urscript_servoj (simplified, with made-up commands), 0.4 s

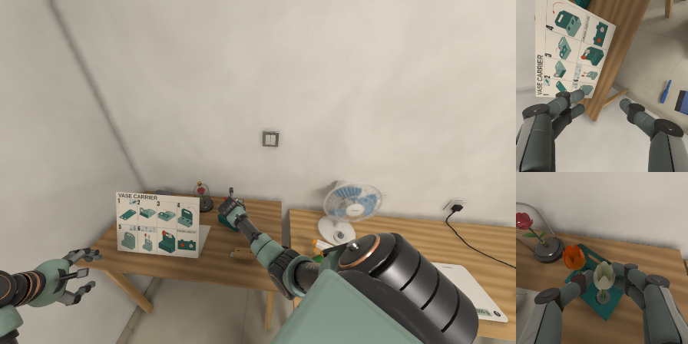R joints 23 8 72 -23 -58 130, 680 -407 163, 58 -45 -68, -59 -81 3, 22, tips 0 -18 145, 12 20 146, -12 22 147. L joints 26 -7 105 12 -100 -23, 611 125 320, 48 -33 -81, -71 40 -58, 50, tips 0 34 145, 12 -33 146, -12 -33 146. Torso joints 851. Base. Head -43 35. Camera 119 -61 829, 60 -56 -58, -68 -73 0
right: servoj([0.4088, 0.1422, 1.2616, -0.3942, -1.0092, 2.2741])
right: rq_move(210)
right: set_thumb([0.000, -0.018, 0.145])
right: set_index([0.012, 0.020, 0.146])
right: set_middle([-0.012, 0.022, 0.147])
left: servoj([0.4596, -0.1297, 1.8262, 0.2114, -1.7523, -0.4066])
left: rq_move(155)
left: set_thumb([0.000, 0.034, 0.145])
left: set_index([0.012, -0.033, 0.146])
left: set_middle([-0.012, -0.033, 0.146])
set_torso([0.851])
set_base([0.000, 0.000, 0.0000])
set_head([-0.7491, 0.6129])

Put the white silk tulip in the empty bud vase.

right: servoj([0.3986, 0.1396, 1.2795, -0.4060, -1.0091, 2.2773])
right: rq_move(241)
right: set_thumb([0.000, -0.015, 0.144])
right: set_index([0.012, 0.017, 0.145])
right: set_middle([-0.012, 0.019, 0.146])
left: set_thumb([0.000, 0.034, 0.146])
set_base([0.000, 0.000, -0.0001])
